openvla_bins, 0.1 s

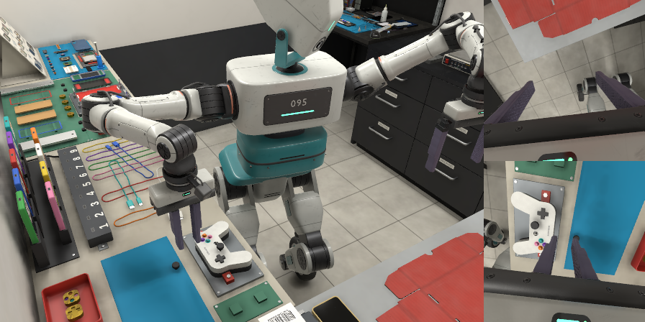R -122 178 919, 1 82 58, -87 29 -40, 30. L 539 0 1029, 0 82 57, -96 16 -23, 128. Base. Camera 766, 0 -82 -57

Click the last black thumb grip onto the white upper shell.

121 133 129 128 128 128 60 128 128 128 128 128 128 255 128 128 128
